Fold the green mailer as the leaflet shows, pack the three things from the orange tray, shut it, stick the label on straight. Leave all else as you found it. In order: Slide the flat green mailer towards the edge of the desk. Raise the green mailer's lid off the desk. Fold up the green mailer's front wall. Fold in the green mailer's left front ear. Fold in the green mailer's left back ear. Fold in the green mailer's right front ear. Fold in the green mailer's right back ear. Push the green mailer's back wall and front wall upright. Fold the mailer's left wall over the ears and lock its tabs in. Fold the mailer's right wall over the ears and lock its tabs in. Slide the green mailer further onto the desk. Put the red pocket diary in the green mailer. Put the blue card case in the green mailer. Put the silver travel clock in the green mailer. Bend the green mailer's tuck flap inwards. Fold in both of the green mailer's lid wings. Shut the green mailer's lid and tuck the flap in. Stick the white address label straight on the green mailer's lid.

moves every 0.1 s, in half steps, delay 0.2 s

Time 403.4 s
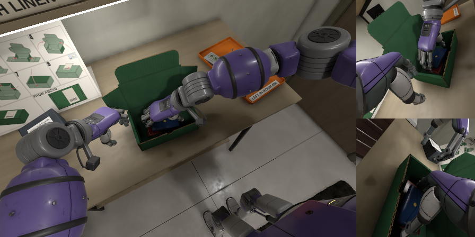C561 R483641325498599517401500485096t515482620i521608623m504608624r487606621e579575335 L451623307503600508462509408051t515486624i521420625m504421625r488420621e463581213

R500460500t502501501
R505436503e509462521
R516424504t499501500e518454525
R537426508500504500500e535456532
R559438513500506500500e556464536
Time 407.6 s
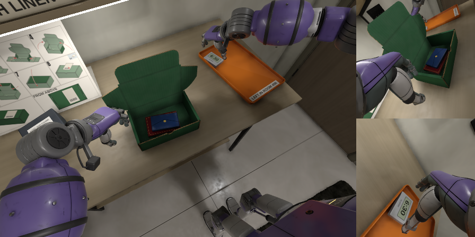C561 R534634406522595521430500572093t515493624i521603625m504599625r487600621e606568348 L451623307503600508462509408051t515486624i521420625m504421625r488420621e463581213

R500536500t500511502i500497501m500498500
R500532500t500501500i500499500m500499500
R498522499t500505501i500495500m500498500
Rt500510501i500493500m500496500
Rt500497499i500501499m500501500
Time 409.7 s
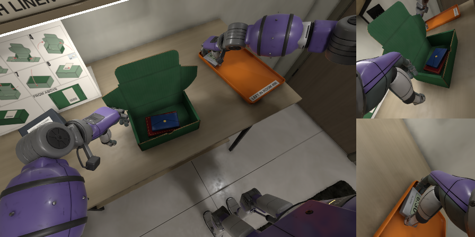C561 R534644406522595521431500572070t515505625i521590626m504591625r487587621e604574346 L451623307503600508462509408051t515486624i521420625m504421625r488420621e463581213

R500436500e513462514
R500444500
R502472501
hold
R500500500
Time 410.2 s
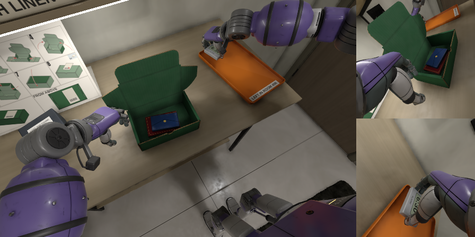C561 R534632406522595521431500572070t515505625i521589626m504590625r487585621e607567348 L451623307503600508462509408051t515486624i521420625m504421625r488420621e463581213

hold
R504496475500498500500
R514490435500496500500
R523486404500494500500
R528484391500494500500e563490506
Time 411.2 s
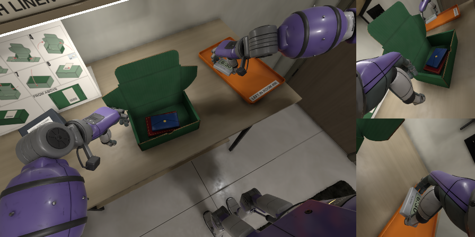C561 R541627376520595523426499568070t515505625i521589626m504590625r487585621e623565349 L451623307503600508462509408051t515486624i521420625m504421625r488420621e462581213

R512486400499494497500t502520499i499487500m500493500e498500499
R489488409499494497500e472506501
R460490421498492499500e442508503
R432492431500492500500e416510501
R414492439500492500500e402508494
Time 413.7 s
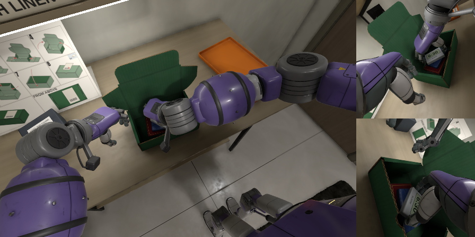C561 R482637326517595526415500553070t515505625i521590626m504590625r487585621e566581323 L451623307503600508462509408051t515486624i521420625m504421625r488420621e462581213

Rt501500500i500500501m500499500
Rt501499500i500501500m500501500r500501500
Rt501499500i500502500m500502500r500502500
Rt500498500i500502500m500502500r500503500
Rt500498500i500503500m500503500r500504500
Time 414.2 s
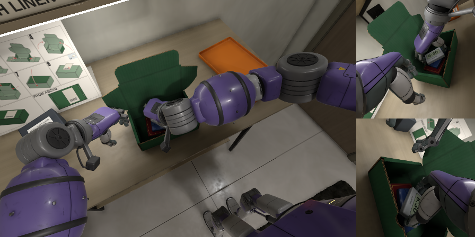C561 R482637326517595526415500553073t515503625i521591626m504591626r487585621e566581323 L451623307503600508462509408051t515486624i521420625m504421625r488420621e462581213

Rt500495500i500504500m500504500r500509500
Rr500509500
Rr500507500
hold
R500486500
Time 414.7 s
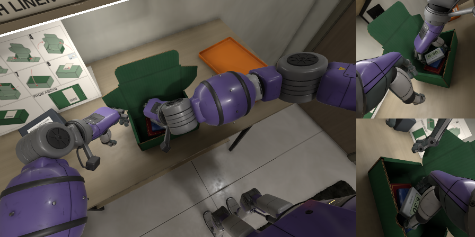C561 R482637326517595526415500553083t515498625i521596626m504596626r487595621e567581323 L451623307503600508462509408051t515486624i521420625m504421625r488420621e462581213

R500464500
R502436496
R507412488
R506422485
R503458490
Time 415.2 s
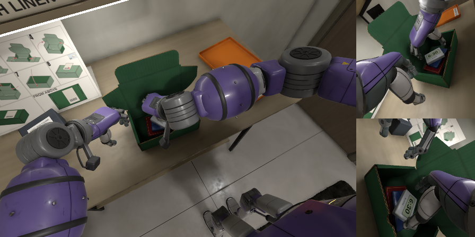C561 R482628325516595526415500553083t515498625i521596626m504596626r487597621e567578324 L451623307503600508462509408051t515486624i521420625m504421625r488420621e462581213

hold
hold
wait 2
R502500501 L502500501 B500501500
R504500502 L504500502 B499502500
R504500505 L504500505 B499504499
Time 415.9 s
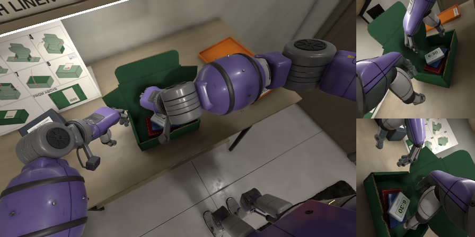C561 R483620324517595526415500553083t515498625i521596626m504596626r487597621e566574326 L451623307503600508462509408051t515486624i521420625m504421625r488420621e462581213

R506500505 L506500505 B499505499
R507500508 L506500505 B498505499
R507502508e509494509 L508500506 B498506499
R511500508 L511498508 B498507499
R511500508500498500500 L512498511 B498509498
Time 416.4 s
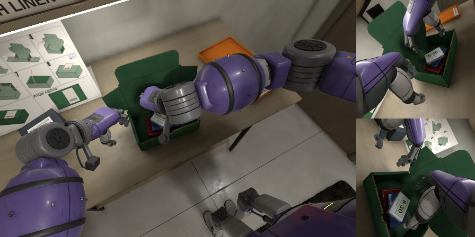C561 R483620324517595526415500553083t515498625i521596626m504596626r487597621e566574326 L451623307503600508462508408051t515486624i521420625m504421625r488420621e461582213

R511502510 L512502511500498500500 B497509498
R513500514 L514502512 B497510498
R516500513 L515500510 B497511498
R517500516 L518498514 B497512498
R515502515 L518500514 B496513498
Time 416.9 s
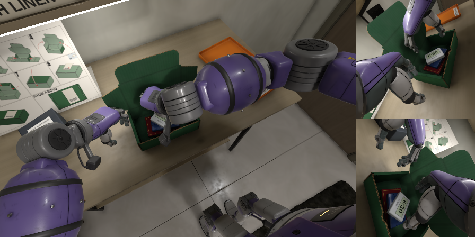C561 R483620324516595526415500553083t515498625i521596626m504596626r487597621e567574326 L451623307503600508462508408051t515486624i521420625m504421625r488420621e458583212

R517500516500498500500 L517500516 B496513498
R521500516 L519500515500498500500 B496514497
R521500516 L521500516 B496514497
R519500519 L520500517 B496515497
R519500519 L520500517 B496516497
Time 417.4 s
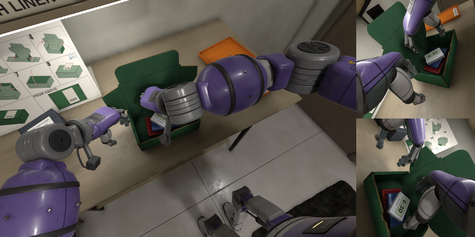C561 R483620324516595526415500553083t515498625i521596626m504596626r487597621e567574324 L452623307503600508462508408051t515486624i521420625m504421625r488420621e453585211

R521500520500498500500 L522500518500498500500 B495516497
R523500521 L524500519 B495517497
R522498518 L525500517 B495517497
R523500521e524492515 L524500519 B495517497
R523502521500498500500 L524500519500498500500 B495517497
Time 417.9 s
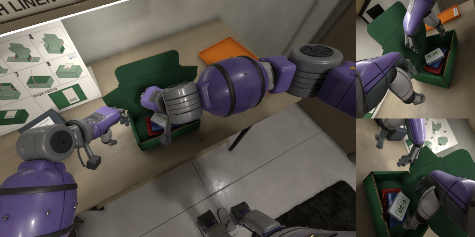C561 R483620324516595526415500553083t515498625i521596626m504596626r487597621e568575322 L452623307503600508462508408051t515486624i521420625m504421625r488420621e447587210

R522500518 L522500518 B495517497
R525500522 L524500519 B495517497
R523500521 L524500519 B495517497
R522500518 L524500519500498500500 B495517497
R523500521500498500500 L524500519 B495517497
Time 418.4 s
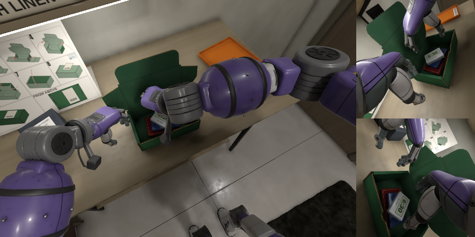C561 R483620324516595526415500553083t515498625i521596626m504596626r487597621e569574319 L452623307503600508462508408051t515486624i521420625m504421625r488420621e441590210

R522500518 L520500517 B496516497
R522500518 L522500518 B496516497
R521502520 L522500518 B496516497
R519500519 L521500516500498500500 B495516497
R520500517500498500500 L521500516 B496515497
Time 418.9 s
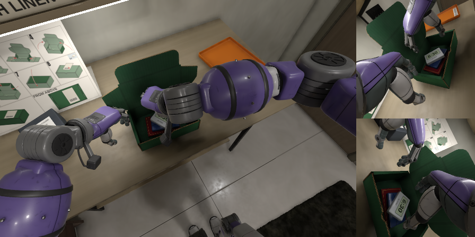C561 R483620324516595526415500553083t515498625i521596626m504596626r487597621e570574316 L452623307503600508461508408051t515486624i521420625m504421625r488420621e436592210

R519500515 L521500516 B496514497
R520500517 L518500516 B496513498
R518500518 L517500516500498500500 B496513498
R515500515 L516500513 B497512498
R512500511500498500500 L517500511 B497511498
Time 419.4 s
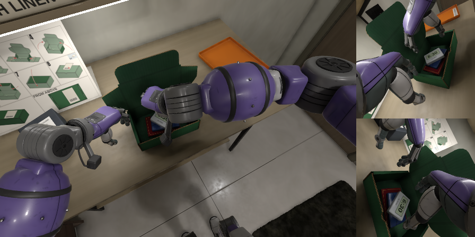C561 R483620324516595526415500553083t515498625i521596626m504596626r487597621e571573311 L452623307503600508462508408051t515486624i521420625m504421625r488420621e432594211

R514500512 L514500512 B497510498
R514500512e513490505 L512500511 B497509498
R512500511 L511500508 B497509498
R509500509 L510500507 B498508499
R510500507 L510500507 B498507499
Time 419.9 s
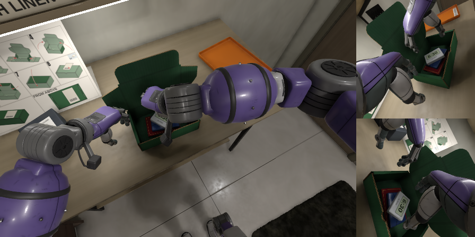C561 R483620324516595526415500553083t515498625i521596626m504596626r487597621e571572308 L452623307503600508461508408051t515486624i521420625m504421625r488420621e429595212

R508500506 L508500506500498500500 B499505499
R506500505 L506500505 B499504499
R504500505 L505500503 B499503499
L503500504
R502500501
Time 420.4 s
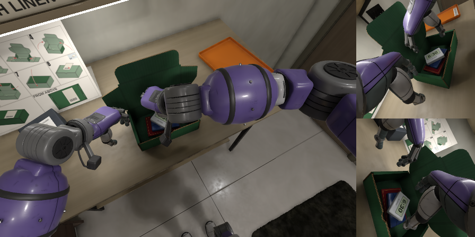C561 R483620324516595526415500553083t515498625i521596626m504596626r487597621e571572306 L452623307503600508462508408051t515486624i521420625m504421625r488420621e427596212

hold
hold
hold
R519494512490506515500m500499500r500499500 L507480508504490500500t500499500i500501500m500501500r500501500
R540488523481512528500t500506500i500495500m500494500r500493500 L515458519507480499500t500495500i500505500m500505500r500505500
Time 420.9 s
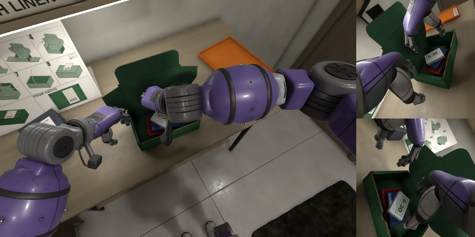C561 R483620324516595526415500553083t515498625i521596626m504596626r487597621e572572306 L452623308503600508462508408051t515486624i521420625m504421625r488420621e427596212

R552486530475516534500t500511500i500489500m500489500r500488500 L523446525509476500500
R553484532474516536500t500511500m500488500r500488500 L525444526509474500500t500495500i500505500m500505500r500505500
R550484530474516536500t500510500i500490500m500488500r500488500 L523444525511474501500t500496500i500504500m500505500r500505500
R549484528472516535500t500510500i500490500m500488500r500488500 L522444527511474501500t500496500i500504500
R553484528472516535500t500510500i500489500m500488500r500488500 L524442528512472499500i500501500m500501500r500503500
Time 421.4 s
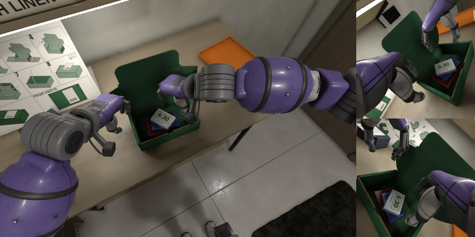C561 R493617330493599508424490564062t515508625i521586626m504585626r487585621e588574304 L456611313501599515479515403040t515481625i521426625m504426625r488425621e429596216

R552484530472516535500t500510500i500489500m500494500r500495500 L525442529510472498500t501487497i500507499m500504499
R552484530474516536500t500508500i500494500m500495500r500496500e568492474 L523444530509474500500t500497500i500501500m500501500
R550484530474516536500t500503500i500496500r500498500 L523444530511474501500t501491498i500505499m500504499
R549486532472516535500i500498500 L524442528511474501500t499505501i500498500m500499500
R546488533473514533500t500505499i500496499m500497499 L525442526511474501500i500498501
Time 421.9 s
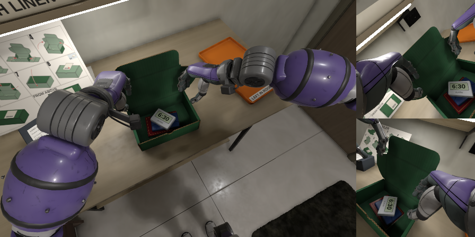C561 R505612336461591488438484577035t515521625i521572626m504572626r487572622e608574298 L462597321496597523503524403026t515472624i521431625m504431625r488429621e434595228

R544492537473514533500t500502500i500499500m500500499 L524450533509476500500
R542494540473516533500 L522456541509476500500
R538496545472516535500m500501500 L520462544509478500500
R534498547472516535500 L518470548507480499500t500501500
R523500551472514535500 L512480549504482500500
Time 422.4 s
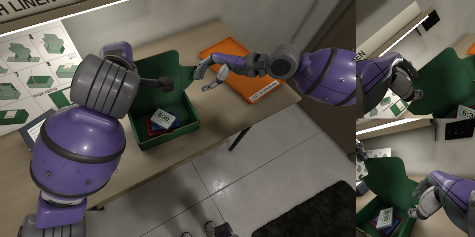C561 R516609345433570475454488588031t515524625i521570626m504570625r487571621e619574292 L467583330490595531525532409032t515476624i521429626m504430625r488429621e442591242

R510502550473512533500 L510490546504486500500
R486506549473512533500 L505504530504490500500
R465508540476512528500 L502516513
R461504518486506518500 L500524500
R470500498 L499524497
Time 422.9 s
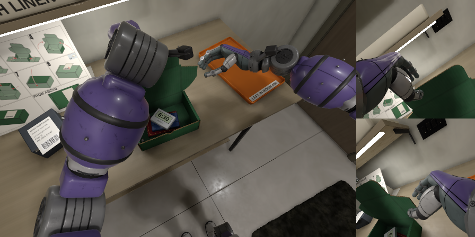C561 R517608358413540471467498595032t515523625i521570626m504570625r487571621e614584290 L470580340486593533537535414032t515477624i521429626m504430625r488429621e450587252

R474500489 L499522497
R475500487 L500522500
R482498491
L500506500
hold
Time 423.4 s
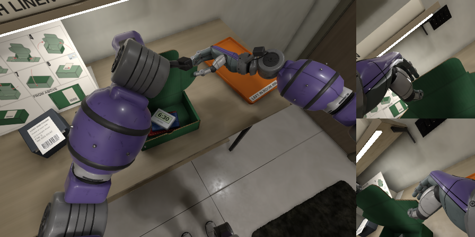C561 R509608357411534471469500595032t515523625i521570626m504570625r487571621e608588291 L470586340486593533537536414032t515477624i521429626m504430625r488429621e451590250

hold
Rt500504500i500496500m500498501r500497500 Lt500498500i500504499m500502500r500502500
Rt500506500i500494500m500496501r500495500 Lt500496500i500506499m500504500r500505500
Rt500506500i500493500m500495500r500495500 Lt500496500i500506500
Rt500505500i500493500m500494500r500495500 Lt500496500m500504500r500505500
Rt500505500i500493500m500494500r500495500 Lt500496500i500504500m500504500r500505500
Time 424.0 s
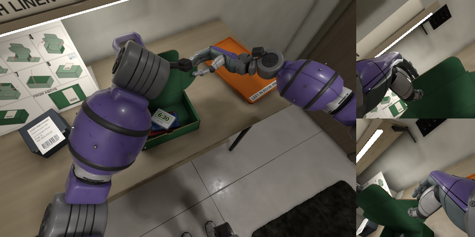C561 R509608357411534471469500595026t515526625i521567626m504569626r487569622e608588292 L470586340486593533537536414028t515475624i521433625m504432625r488431621e451591249

Rt500505500i500493500m500495500r500495500 Li500505500m500504500
Rt500505500i500493500m500494500r500495500 Lt500496500i500505500m500504500r500505500
Rt500505500i500493500m500494500r500495500 Li500505500m500504500r500505500
Rt500505500i500494500m500494500r500495500 Lt500496500i500505500m500504500r500505500
Rt500505500m500494500r500495500 Lt500496500i500505500m500504500r500505500
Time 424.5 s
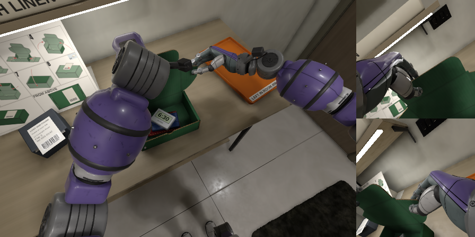C561 R509608357411534471469500595009t515534625i521556626m504560626r487561622e608588292 L470586340486593533537536414016t515470624i521440625m504438625r488438621e451591249

Rt500502500i500496499r500494500 Lt500496500i500505500m500504500r500505500
Rt501510496i500492497m500498498r500491500 Lt500496500i500506500m500504500r500505500
Rt502520492i499486495m500497497 Lt500496500m500504500r500505500
Rt503527488i498484493m500495496r501496498 Lt500496500m500505500r500501500
Rr501494497 Lt500501500m500505500
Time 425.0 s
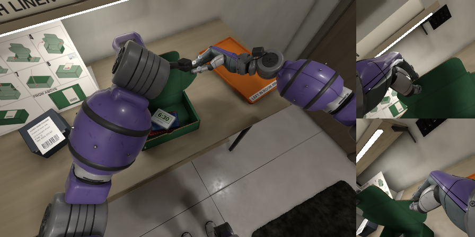C561 R509608357411534471469500595000t515537625i521551626m504553626r487553622e608588292 L470586340486593533537536414004t515464624i521446626m504444625r488445622e451591249

Rt503527488i497484493 Lt501490497i499509497m500501499r500502499
Ri494485493r501496498 Lt502481493i498514495m500502498r500503499
Rr502495498 Lt503473488i498517492m501504496r500504498
L501502498502500501500i498515493
L507506483514500507500t503474489i499516493
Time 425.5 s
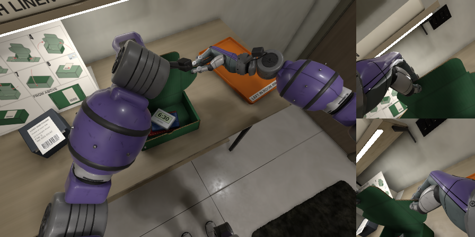C561 R509608357411534471469500595000t515538624i520550626m504552624r487551622e608588292 L470586340486593533537536414000t515464625i521449626m504448624r487448622e451590250

L512510468527500512500m500505498
L516518461534500513500i498517493
L514524464534500513500e485544442
L511532470535498516500e487542439
Rr501492496 L508536477535498516500
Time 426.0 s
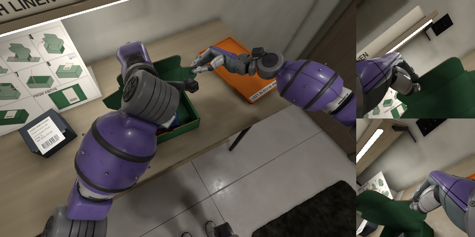C561 R509608357411535471469499595000t515538625i523549625m504552624r488552623e608588291 L472587335480586547534551421000t515461624i520448626m504448624r487448621e449597243

L506542480535500516500
L504548484533500515500
L501550489533500515500
L499548493533498515500
Rt504527488i496483492m501497499r501494497 L497548496533498515500
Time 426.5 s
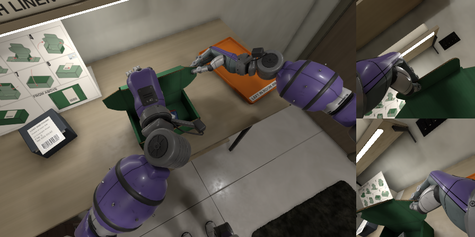C561 R509608357411534471469499595000t515538625i524550625m504552624r488552622e607588291 L475592330470563571525577442000t515461624i520449626m504448624r487448621e447607228

L498546499529500513500
L497534501519500508500
Ri499484493m500497499 L496524503505500503500
hold
hold
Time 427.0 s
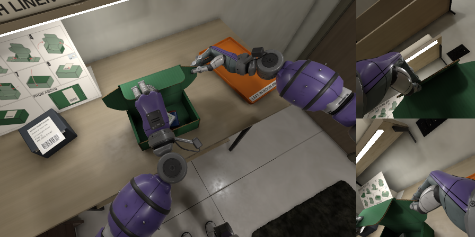C561 R509608357411534471469499595000t515538624i519550625m505551624r488551622e607588291 L475599329464537586515593466000t515462624i520449626m504447624r487449621e450613219

hold
L497520501t501487495i500509497m500503499r500501500
L499526497493500496500t500499500i500500501m500501500r500501500e495500497
L500530496t500501500i500499500m500499500r500499500
L499526497493500496500t500500499i499500500m500500499r500499499
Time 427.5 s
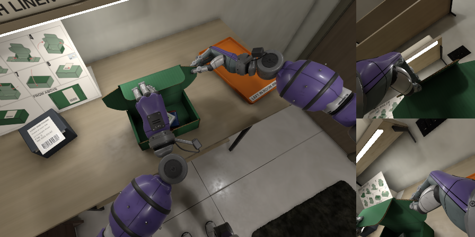C561 R509608357411534471469500595000t516538624i522550626m505552624r488551622e607588291 L475600328463536586514593467002t515463624i521447626m504446624r487448621e450613219

L500524496t500499499i499500500m500500499r500498499
L500524496494500499500t500499499i499499500m500500499r500498499
L497528501t500505499i500491498m500494499r501494500
L497526505t500512499i500484497m500488498r501487501
L496502507493498496500i501485494m500486498
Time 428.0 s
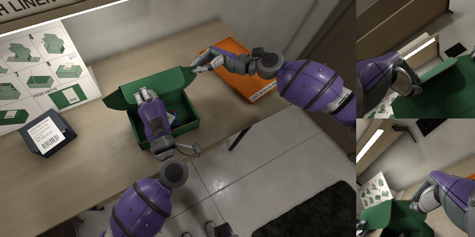C561 R509608357411534471469499595000t515538625i522550626m505552624r488551622e608588291 L476605327464539585515592464012t515468625i520442628m504440626r487445621e450614217

L497470505489498494500t500506500i501484495m501488499r500489501
Ri497482492 L497450505488500493500i501496500m500496501r500494500
L498450504485500494500t500499500i501503502m500503501r500496500
L496452503478500491500i500507503r500498500e489480530
Rt505527488i499484493 L501456498471500487500m500504500e489476535
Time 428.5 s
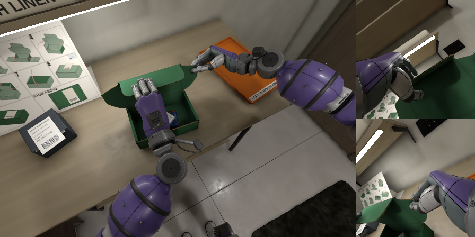C561 R509608357411534471469499595000t515538624i521550626m504551624r488550621e608588292 L475601328465547581519588457040t515478624i521423623m504424625r488429622e450613219

L509456478474500489500i500503501r500501500
L512460459481502490500
Ri496483492 L474478459489506478500i500501500
L431494473494512465500r500501500
L410506482494514456500e421468431
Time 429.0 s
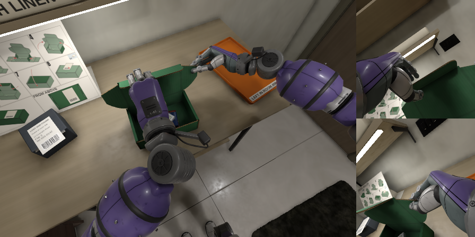C561 R509608357411534471469500595000t516538625i524550626m504551624r488550621e608588291 L477590323472565570526576440033t515477624i521430626m504429625r488429622e448609225

L415510489493516453500
L429514497493516453500
L438518501494516452500
L445520505496516453500
L446522508495516454500
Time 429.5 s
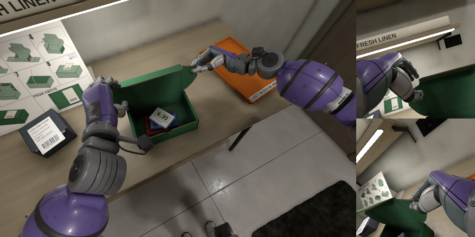C561 R509608357411534471469500595000t516538625i522550626m504551624r488550621e608588291 L458593319509573567544558431033t515477624i521430626m504429625r488429622e431602210

L446524508493516453500
L446524508493516453500
L452524509494514456500
L456524511493514458500
L460524511493512458500
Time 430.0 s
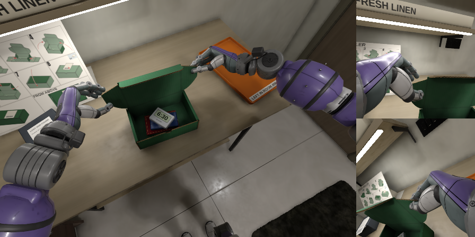C561 R509608357411534471469500595000t516538625i522550626m504551624r488550621e608588291 L445598321548565559553533422033t515477624i521430626m504429625r488429622e422591201

L465524511494510461500e496490516
L470530514494512461500e517526527
L481540519495516457500
L491538525496514460500
L510526519498508474500
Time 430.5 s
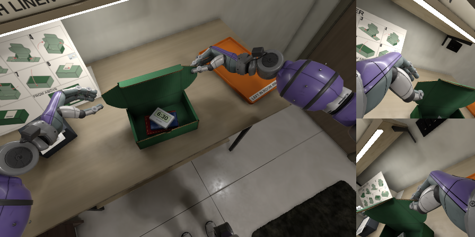C561 R509608357411534471469500595000t516538625i522550626m504551624r488550621e608588291 L437604324574546549551509414033t515477624i521430626m504429625r488429622e419586204

L522506514
L527500509
L525498509
L515500506
hold
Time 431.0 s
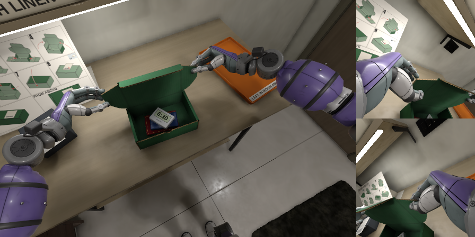C561 R509608357411534471469499595000t516538624i522550626m504551624r488550621e608588291 L441608328583534545547500412033t515477624i521430626m504429625r488429622e425593212

hold
Rt504528487i497482492r501495497 Li500502500r500501500
Rt504529486i497481491 Lt500496501i500506500m500504501r500505500
Rt504530486 Lr500505500
Ri498482492 Lt500496500i500506500m500504500r500505500
Lt500494500i500506500m500506500r500505500
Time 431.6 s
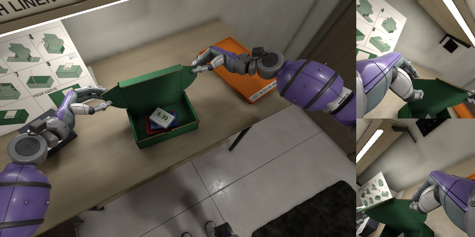C561 R509608357411534471469500595000t516538624i521550626m504551624r488550621e608588291 L442608329583534545547500412029t515476624i521433626m504431625r488432622e425593212

Lt500494500i500506500m500506500r500505500
Li500506500m500505500r500505500
Lt500495500i500501500m500506500r500505500
Lt500495500m500506500r500505500
Lt500494500m500506500r500505500
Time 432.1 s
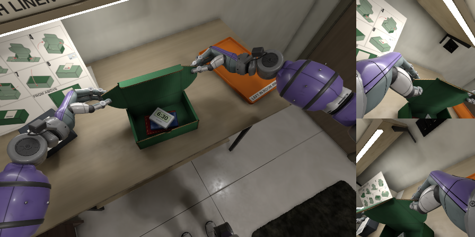C561 R509608357411534471469500595000t515538624i521550626m504551624r488550621e608588291 L442608329583534545547500412014t515468625i521441626m504439626r488440622e425593212

Lt500494500r500506500
Lt500494499m500500499r500506500
R500500500500502500500 Lt500494500
R501502494498512499500 L503502495500490500500t501491497i500507498m500504499r500503499
R502502483499526497500 L508502489497472501500t502482492i499513496m500508498r501505498
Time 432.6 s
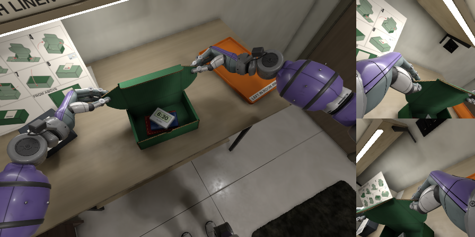C561 R509608357411534471469500595000t515539624i521550626m504551624r488551621e608588291 L442608329583534545547500412004t515461625i521440626m504444625r487446623e425593212

R493490467501524503500e545418517 L513502484497468501500t503473486i499517493m501510496r501507497
R494492468502520505500e530402529 L515500485501476498500
R502504483498522499500e513414527 L517498493502482496500m501509496
R503510490497522496500t505529486i498481491r500497498e500436521 L520498497501482498500
R500504487499524497500e493448517 L521498495500476500500r501505498
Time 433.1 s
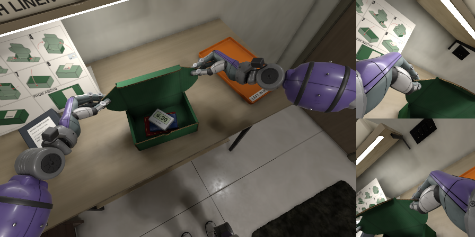C561 R509607353406533488487499599000t515539624i521551626m504551624r488550621e616574294 L443608326572535560564500423000t516458624i521446624m505446625r487448622e420588205

R495500479500530500500e489460517 L523498491501468498500
R492502473500536500500e483476516 L524500488501462498500
R489504469498536499500 L529502484501458498500
R484502467498536499500 L533504484501458498500
R481504463498536499500 L536506487501458498500r500502499
